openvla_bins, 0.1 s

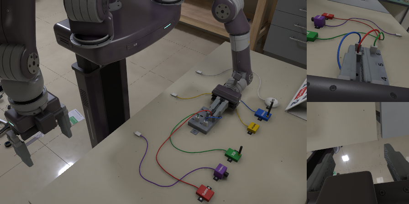R -239 96 628, 0 75 67, -63 52 -58, 94. L 205 44 968, -62 64 -46, -78 -42 46, 13. Base. Camera 717, 0 -75 -66

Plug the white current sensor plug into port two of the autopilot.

128 128 128 128 128 128 255 128 128 128 128 128 128 0 128 128 128
